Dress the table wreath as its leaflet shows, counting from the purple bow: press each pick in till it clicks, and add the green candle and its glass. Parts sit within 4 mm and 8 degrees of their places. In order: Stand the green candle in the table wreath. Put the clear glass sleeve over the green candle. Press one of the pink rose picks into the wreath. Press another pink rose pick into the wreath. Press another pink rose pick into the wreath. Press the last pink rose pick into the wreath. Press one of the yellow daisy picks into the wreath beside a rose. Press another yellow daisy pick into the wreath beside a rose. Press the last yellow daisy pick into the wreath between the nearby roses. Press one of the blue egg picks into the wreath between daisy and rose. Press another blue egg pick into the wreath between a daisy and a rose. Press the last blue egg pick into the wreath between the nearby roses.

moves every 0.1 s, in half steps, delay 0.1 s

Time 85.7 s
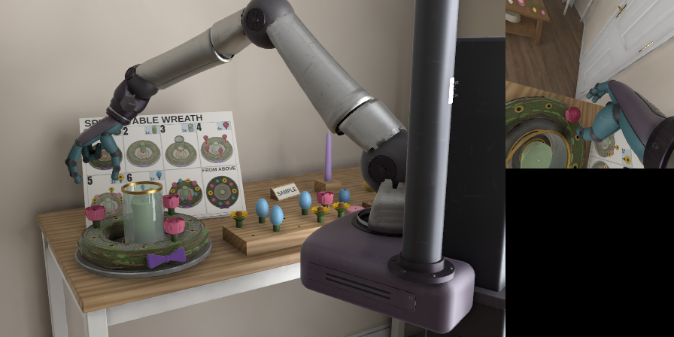C514 R411574549500600500401500485064t515507624i524586625m506585625r490541562l479539557e508493510

R626484534499520498500r500500502
R630496536499520498500r500500502
R632498534500522500500r500500502e571454478
R633500536500520500500e567460476
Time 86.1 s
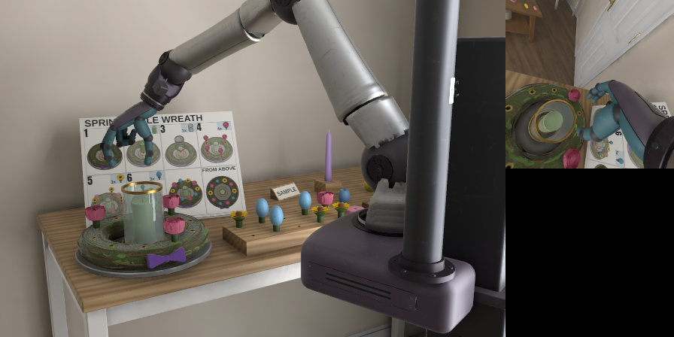C514 R431569554500600500400500495063t515507624i524586625m506585625r490540565l478539559e522483507

R633498536500520500500
R632498537500520500500
R630498536500522500500
R630500536499522498500
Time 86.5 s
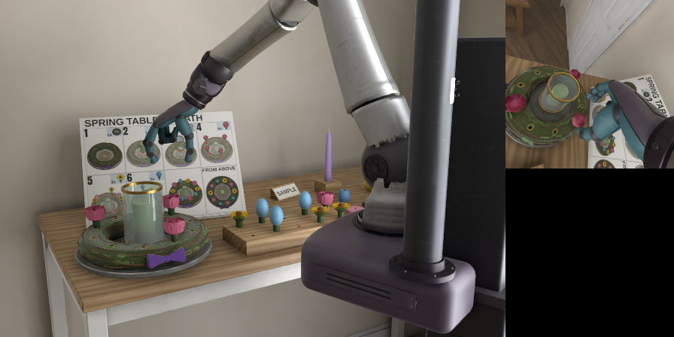C514 R454569560499600500400499508063t515507624i524586625m506585625r490540566l478539559e533477503

R632500534499522498500
R633500536499520498500
R632498534500520500500
R630498536500520500500
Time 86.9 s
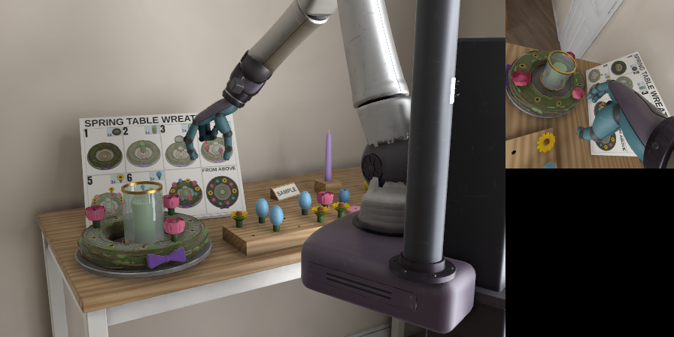C514 R476569567500600500402500521063t515507624i524586625m506585625r490540566l478539559e543473499

R630500536502520499500
R632500537502520499500
R630500536500522500500
R632498534500522500500
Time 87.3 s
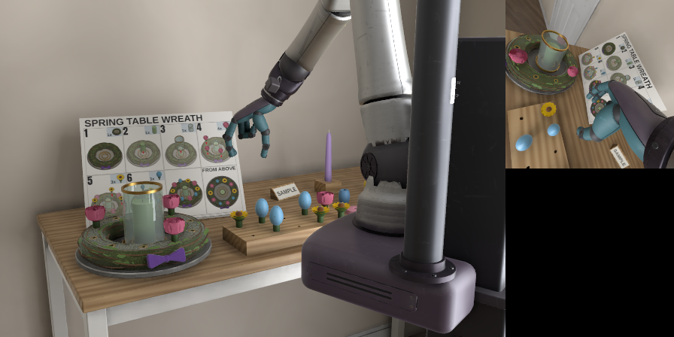C514 R498569573500600500405500532063t515507624i524586625m506585625r490540566l478539559e549471496

R632498534499522498500
R632498534499520498500
R630500536500520500500
R626508534500520500500
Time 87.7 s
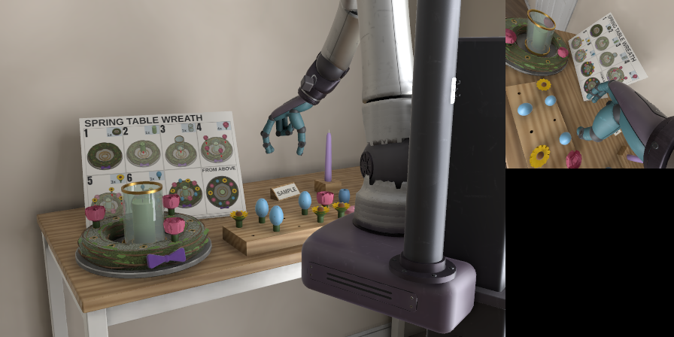C514 R521569579500600500410500544063t515507624i524586625m506585625r490540566l478539559e553471496

R611536530500516500500
R589570524500512500500
R561598515
R534608510
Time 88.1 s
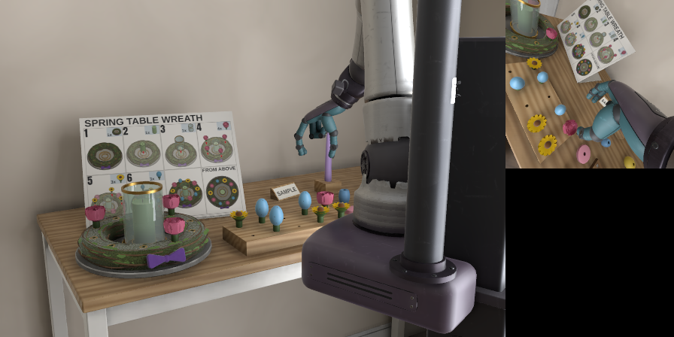C514 R540574585499600500415500553063t515507624i524586625m506585625r490540566l478539559e556472502

R514592502
R504568499
R500536497
R500516497
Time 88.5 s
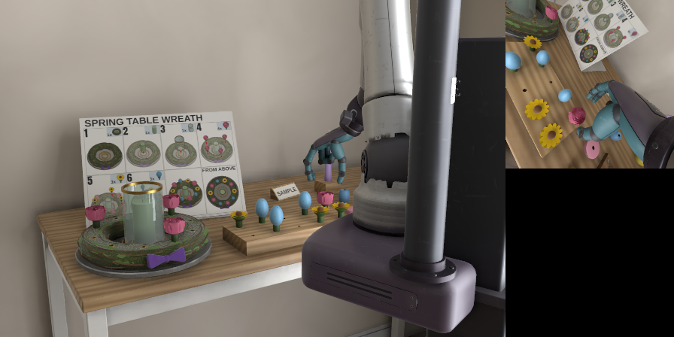C514 R545590586499600500416500554063t515507624i524586625m506585625r490540566l478539559e559477513

R500502497502500499500
hold
hold
R499512498t500506500i500495500m500495500e493506510
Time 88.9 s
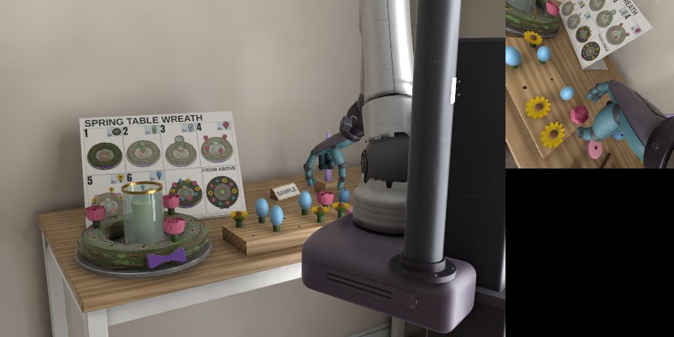C514 R545593586500600500416500554063t515507624i524586625m506585625r490540566l478539559e559478514

R500528497
R500540497t500506500i500495500m500495500
R502538496t500505500i500495500m500495500
R500526497t500504500i500495500m500495500
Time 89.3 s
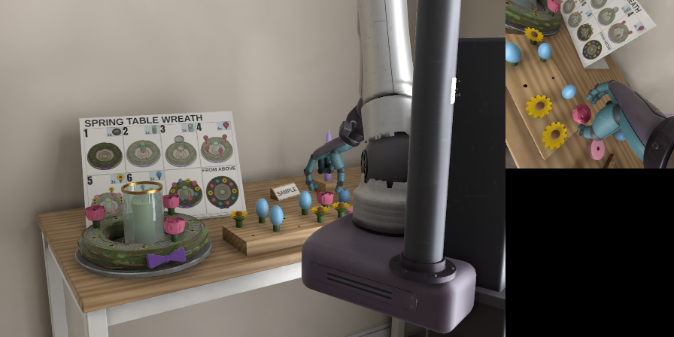C514 R545596586500600500416500554053t515513624i524581625m506581626r490540566l478539559e559479516

Rt500504500i500495500m500495500
Rt500504500i500495500m500495500
Rt500504500i500495500m500495500
Ri500495500m500495500
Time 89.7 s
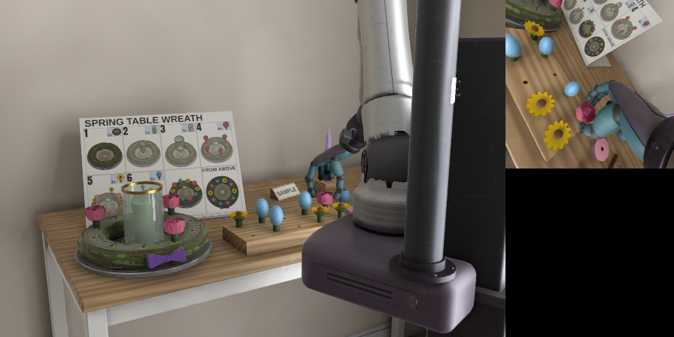C514 R545600586500600500416500554043t515517624i524575625m506575626r490540566l478539559e559481519

Rt500504500i500495500m500495500
Rt500499500i500495500m500494500
Rt500501500i500499500m500499499
Rt501509499i499497499m500496498r500500499l500500499
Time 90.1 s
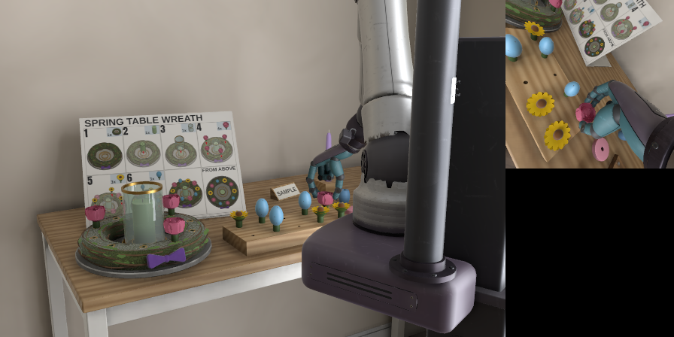C514 R545600586500600500416500554036t515519624i524570626m506570626r490540566l478539559e559481518

R502496499t501519496i499494498m500494497r500500497l501500497
R502484499t502523495i499491498m500491497
R502468499t501521495i499490498r500500497
R500454497t501521495i499489498m500489497r500500497l501500498
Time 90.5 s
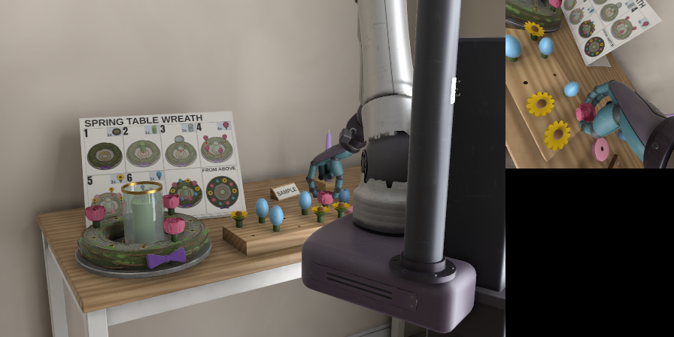C514 R545599586500600500416500554034t515521624i524570625m506569625r490540563l479539557e559480518

R500446497l500500498
R496426495r500500497l500500498
R491406492i498489497r500500497l500500498
R475392479500498500500
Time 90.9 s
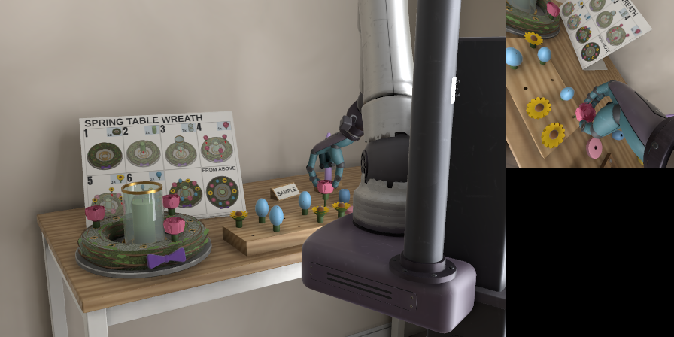C514 R545590586500600500416500554034t515521624i524569626m507569625r490540560l479539555e558477512

R457392462500494500500t502522495r500501497l500501498
R432414441498486501500
R414440427500478500500
R402470418499472498500r500501499l500501499
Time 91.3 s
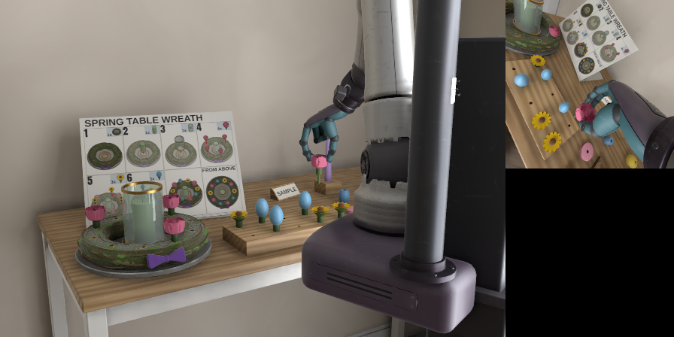C514 R538573581500600501414500551034t515521624i524569625m507569625r490541557l479540552e556471497

R397486414500470500500
R396496413498470501500
R396500413498470501500r499501499l500501499
R393500415500470500500
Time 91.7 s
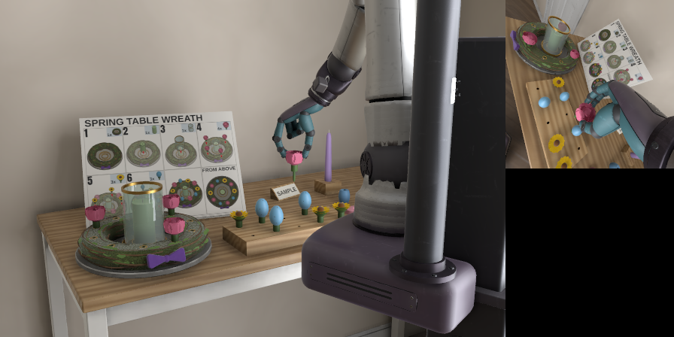C514 R521569566500600500407500536033t515521624i524569625m507569625r490542556l478541552e555468487

R390500417500470500500
R388498421500472500500
R387500424498472501500
R385500428498472501500
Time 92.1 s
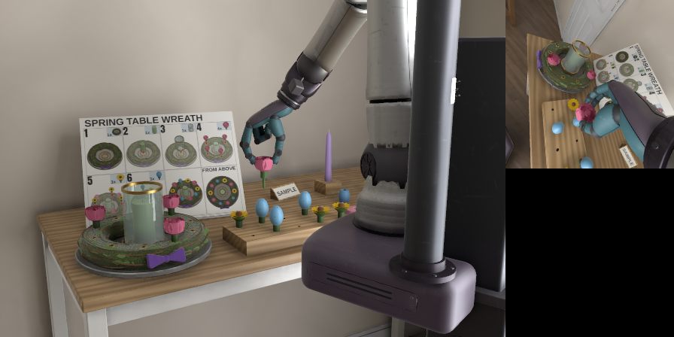C514 R502569552501600500402501519033t515521624i524569625m507569625r490542556l478542551e554468482

R383500432498470501500
R381498436500470500500
R379498440501470502500
R377498444501472502500
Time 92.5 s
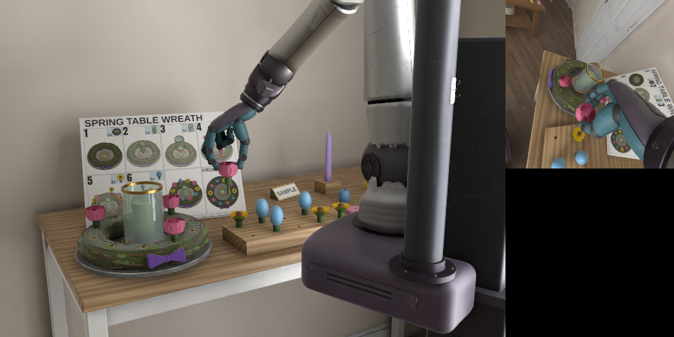C514 R481569540501600500400501502033t515521624i524569625m507569625r490542556l478542551e551468484

R377500447500472503500
R374500451498470501500
R373500452498470501500
R372498455500470500500
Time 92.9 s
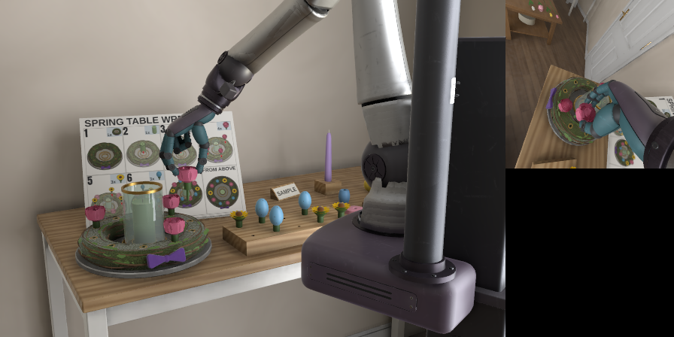C514 R460569531500600500401500484033t515521624i524569625m507569625r490542556l478542551e544470491

R374502454501472502500
R378514456501472502500
R385534458500472503500
R406560467500480503500
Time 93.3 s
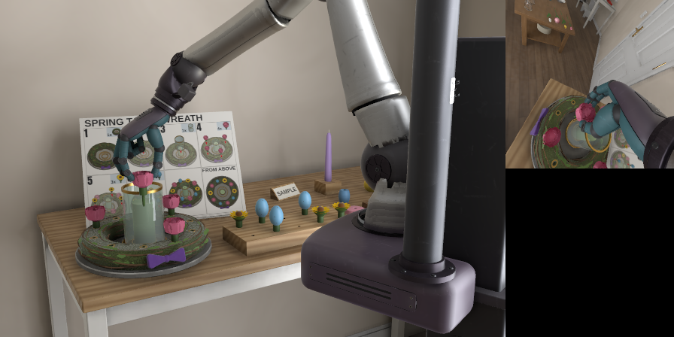C514 R437570523501600500405501467033t515521624i524569625m507569625r490542556l478542551e531476499

R432580475
R465578486501496502500
R486562495e466528518
R498536501
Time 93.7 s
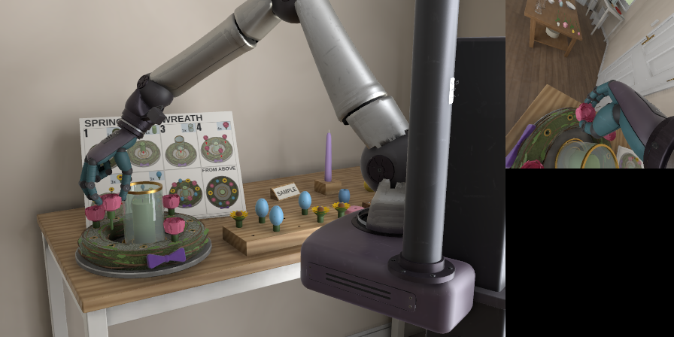C514 R423582518500600500409500459033t515521624i524569625m507569625r490542556l478542551e518484506

hold
hold
hold
hold
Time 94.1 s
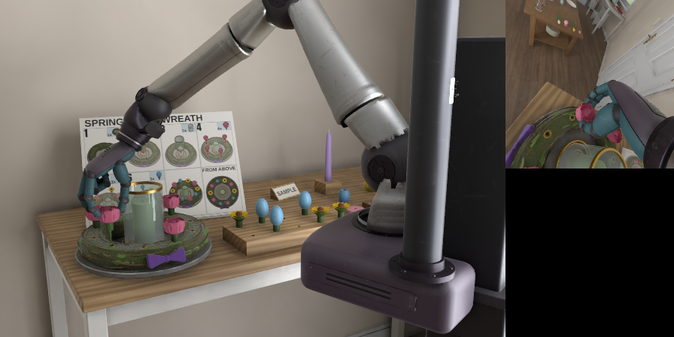C514 R423587518500600500409500459033t515521624i524569625m507569625r490542556l478542551e516486507

R503500500t504533489i498484495m499484494r500501501l501499501
R503504500t505544482i497478493m499479491
R503514500t505545480i497478492r500501500
R503524498t505546480i497476492m499477490l500500499
R503532498t505545480
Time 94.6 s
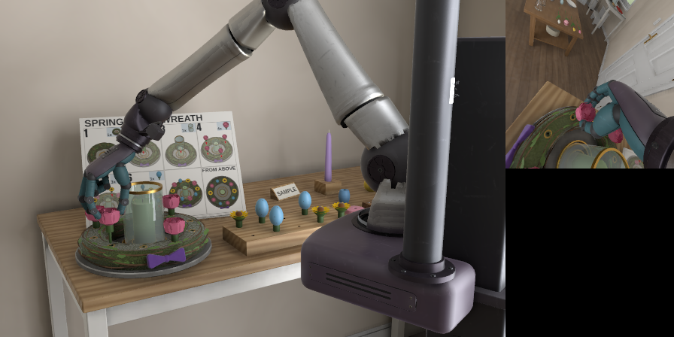C514 R423588518500600500409500459032t516522624i523569625m506569625r490543557l478541552e515487507

R503536500
R503538500
R503540500
R503536500
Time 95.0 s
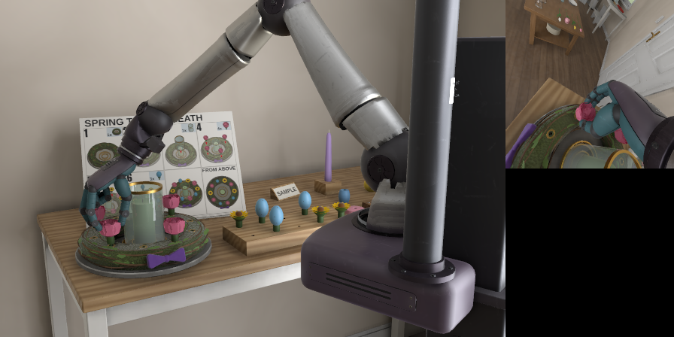C514 R423595518500600500409500459032t516522624i524569626m506569625r490543556l478541551e514489509

R503534500
R503536500
hold
hold
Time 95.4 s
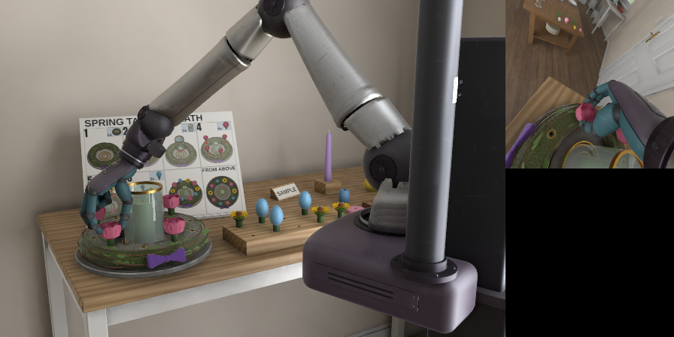C514 R423596518499600501409500459032t516521624i524568625m506568625r490543556l478541551e513490511

R503516500
R503500500
R503494500
R503492500
R503492500
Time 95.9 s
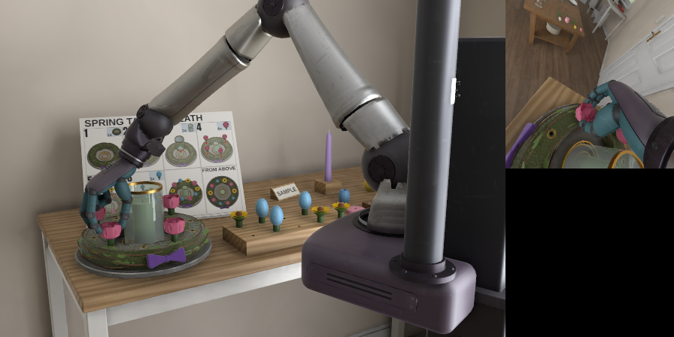C514 R423595518500600501409500459032t516521624i524568625m506568625r490543556l478541551e513490510

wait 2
R502494499t502525494i499488497m499488496
R502496499t500499500i500499500m500499500
R502498499t500498500i500502500m500502500
R503496500t500497500i500504500m500504500
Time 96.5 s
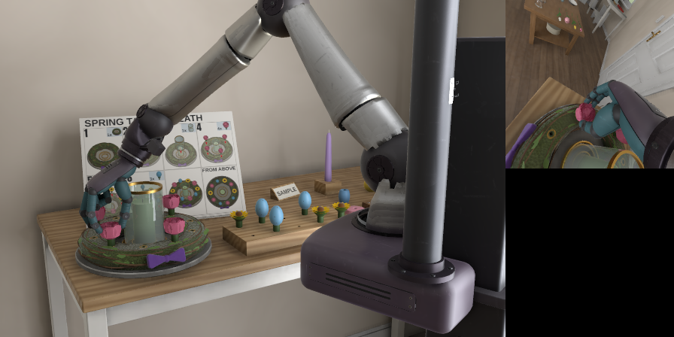C514 R423595518500600500409500459034t516520624i524569626m506569626r490543556l478541551e513490510

R503478500t500493499i499510499m500510499r500499502l500499501
R504456502t500484499i500518499m500518499r500498505l501498505
R510424503t500487500i500514500m500514500r500499504l501499504
R520404510500502500500t500494500r500497504l501499503
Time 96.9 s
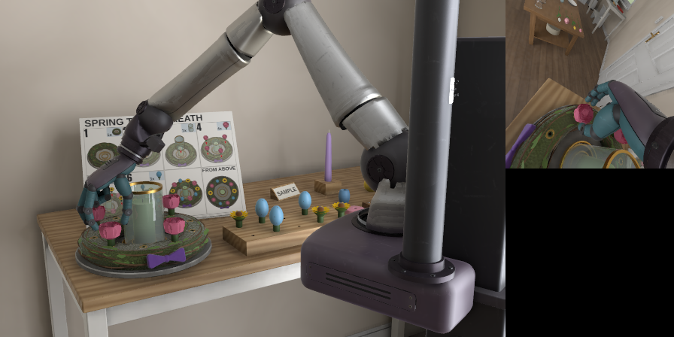C514 R423592518500600500409500459052t515512624i524579625m506579625r490542558l478540552e514488509

R545402524500508500500r500498504l500500504
R571416539499516498500
R596444553499522498500l500500504e571454468
R607466561500526500500r500500502e569460469
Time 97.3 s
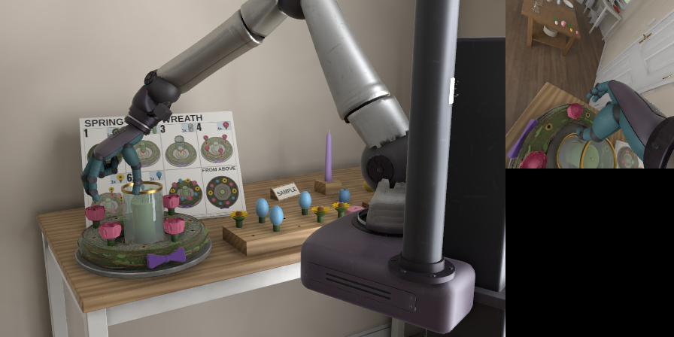C514 R429577521500600501407500462066t515506624i524587626m506587626r490540563l478539557e523481504

R613486563500528500500
R615494565500530500500
R616498566499530498500r500501501l501500500
R616500566500530500500
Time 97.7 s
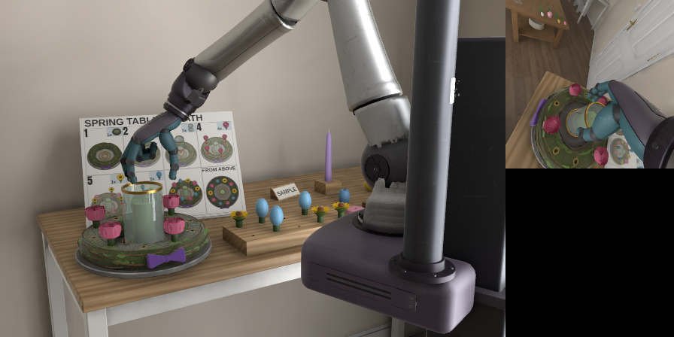C514 R447572532500600500403500478066t515506624i524587626m506587626r490540565l478539559e535474499

R615500565500530500500
R616500564500530500500
R615504562499530498500
R613514563499530498500
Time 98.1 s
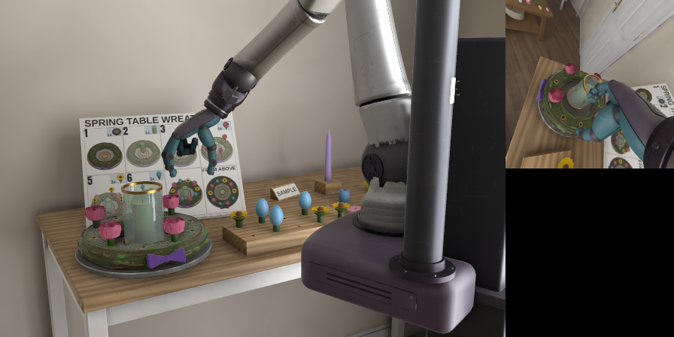C514 R467572544500600500400500496066t515506624i524587626m506587626r490540566l479539559e544471495

R603538559500526500500
R592562551500522500500
R568586535
R544594522
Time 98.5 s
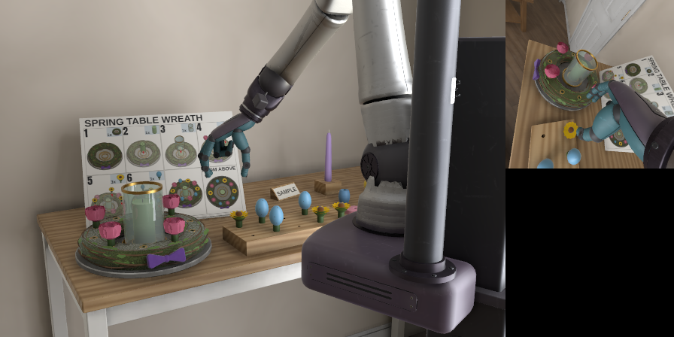C514 R485578554500600500401500512066t515506624i524587626m506587626r490540566l479539559e548471496

R520584510
R510562503
R504534499
R502514499
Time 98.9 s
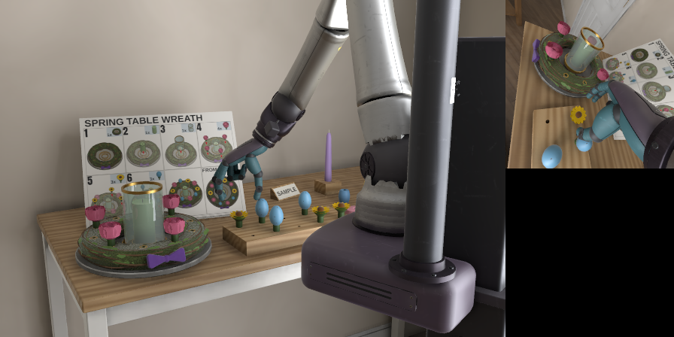C514 R490593557500600499401500514066t515506624i524587626m506587626r490540566l479539559e548475507

hold
hold
hold
R499514498t500507501i500496500m500495500
R498530497
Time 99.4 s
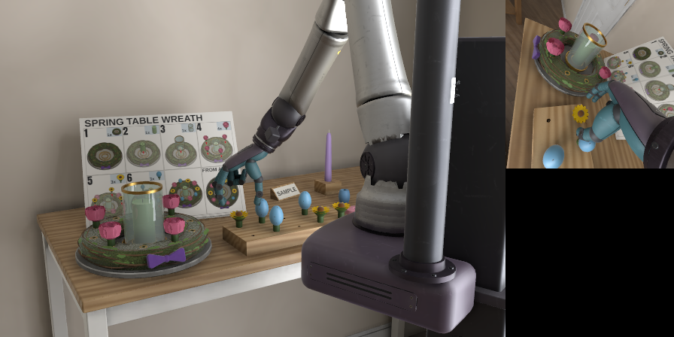C514 R490594557500600500401500514066t515506624i524587626m506587626r490540566l479539559e548476508

R498542497i500496500m500495500
R499540498t500504500i500496500m500495500
R500526500i500495500m500495500
R502512499t499503500i500495500m500495500
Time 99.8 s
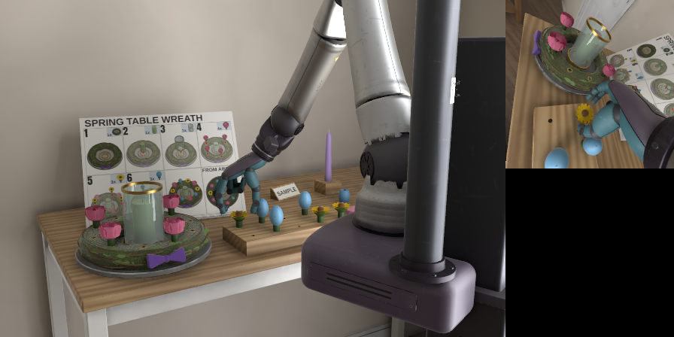C514 R490600557500600500401500514054t516513625i524583626m506581626r490540566l479539559e547478513

Rt499504500i500495500m500494500
Rt500504500i500495500m500494500
Rt500504500i500494500m500494500
Rt500504500i500494500m500494500
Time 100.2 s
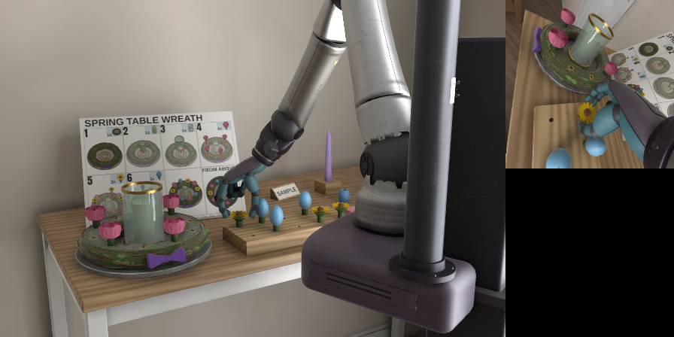C514 R490602557500600500401500514043t515517625i524576626m506574626r490540566l479539559e547479515

Rt500499500i500494500m500499500
Ri500494500
Rt500505499i499498499m500496498
R502496499t501515498i499496499m500493498r500500498l500500498
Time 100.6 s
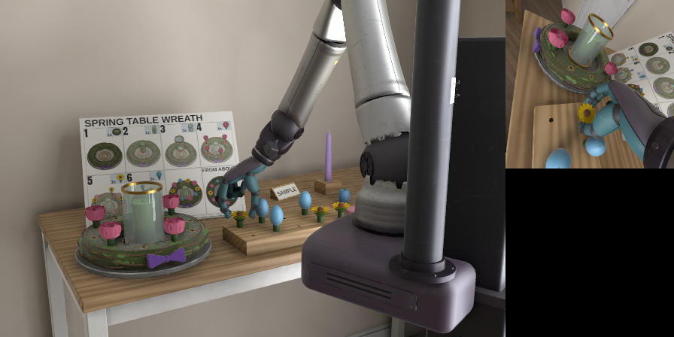C514 R490602557500600500401500514040t515516625i524570626m506572626r490540566l479539559e547479515

R502486499t501516498i499496499m500493498r500500497
R502472499t501517497i499493499m500492498l501500497
R502460499i499492498m500491497r500500497
R499454498r500500497l501501498
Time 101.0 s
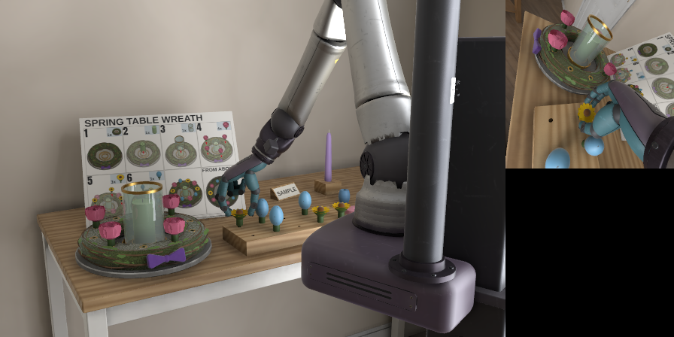C514 R490600557500600500401500514037t515519625i524571626m506571626r490540563l479539557e547478513

R497442500l500500498
R487430499r500500497l500500498
R459428498500490500500
R426436497500478500500t501516497r500501497l500501498
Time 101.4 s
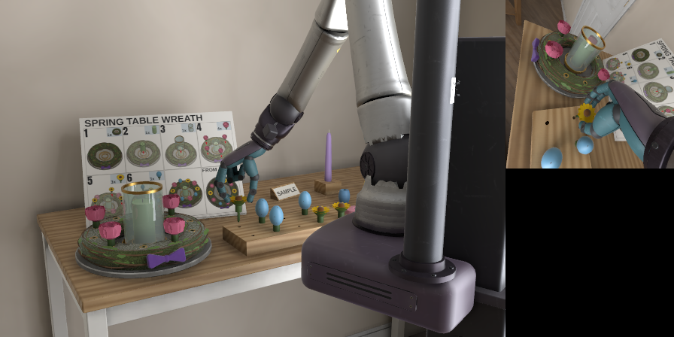C514 R489591557500600500401500514037t515519625i524570625m506571625r490540560l479540555e548474506

R398460496500466500500e455512513
R386482497500462500500
R390504496500462500500r500501498l500501498
R403518497500468500500t501517496
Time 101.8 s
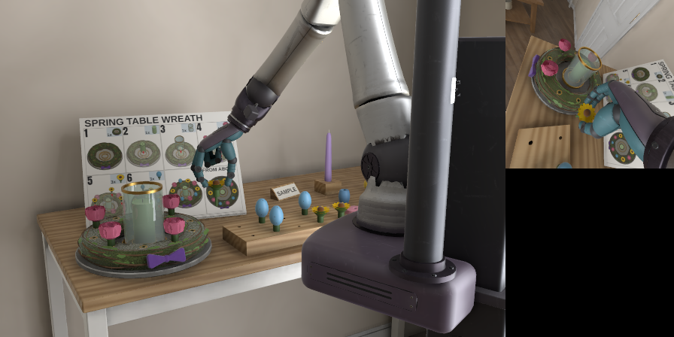C514 R474583557500600500400500498037t515519625i524570625m506571625r490541558l478541553e541475506

R436528497500478500500t501520496i499491498m500490497
R469532498t501522495i499490498m500489497r499501499
R492524499r499502499
Rt501522495
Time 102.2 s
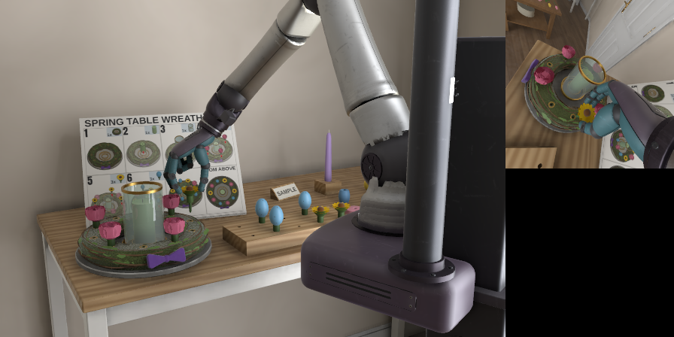C514 R461587556501600500401501483037t515519624i524570625m506571625r490542556l478542551e534481513

Rm500488496
hold
hold
R502502499t503534489i498484495m499483493r500500501
R500508497t505544482i497478493m499477490
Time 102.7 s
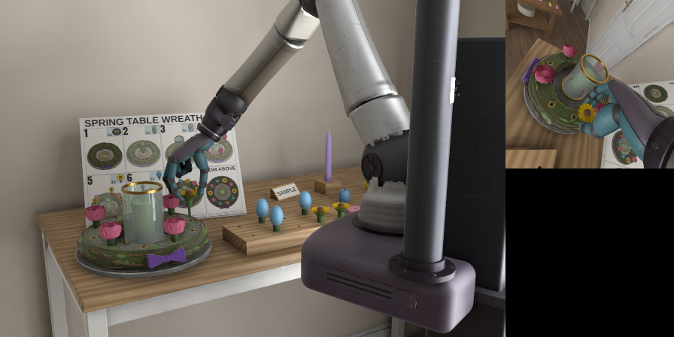C514 R460589556501600500401501483036t515519624i524570625m506570626r490543556l478542551e533482514

R500516497t505545481
R502524499t505545481i497477492m500476490
R502532499i497476492r500500499
R503536500
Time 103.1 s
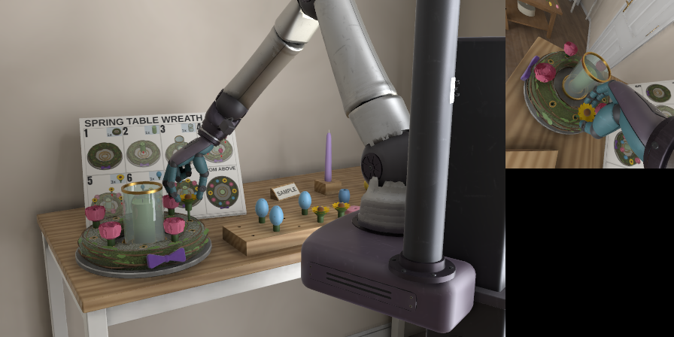C514 R460592556501600500401501483035t515520624i525570625m506570625r490543557l478542551e533483515

R502540499
R502540499
R502538499
R502534499
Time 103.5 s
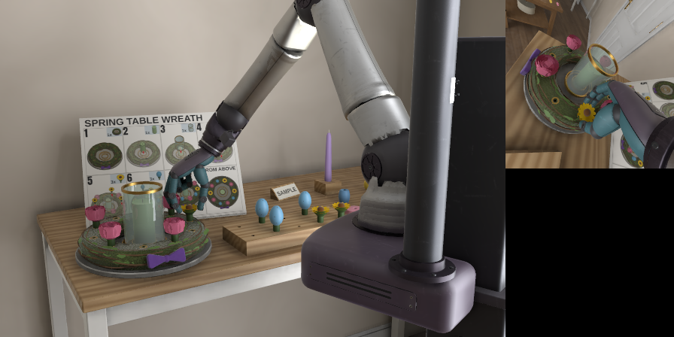C514 R460598556500600500401500483035t515520624i525569625m507570625r490543556l478542551e532485519

R502536499
R502532499500500500500
hold
hold
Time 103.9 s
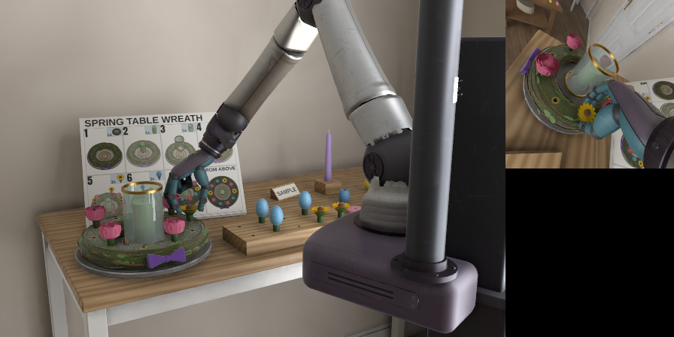C514 R460598556500600501401500483035t515519624i525568625m507569624r490543556l478542551e532486520

hold
R502516499
R502502499
R502494499
R502492499
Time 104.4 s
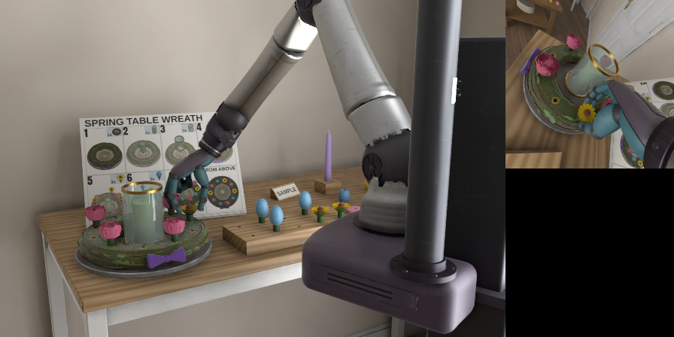C514 R460598556500600501401501483035t515519624i525568625m507569625r490543556l478542551e532486519

R502492499
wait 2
R502496499t502525494i498489497m499488496
R502498499t500499500i500499500m500499500
Rt500498500i500502500m500502500
R502494499t500496500i500504500m500504500
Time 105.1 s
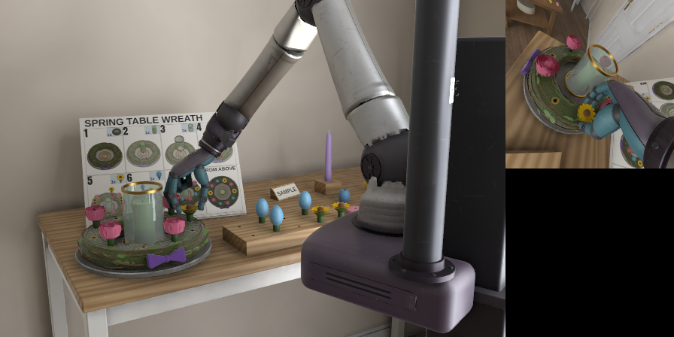C514 R460598556500600500401500483037t515518624i526569625m507570626r490543556l478542551e532485519

R502476499t500493500i500510500m500510500r500499502l500499501
R507456500500502500500t500486499i499517500m500518499r500497503l501497503
R536444501500506500500t500491500i499514500m500513500r500498506l501498505
R571446505500512500500t500496500r500499504
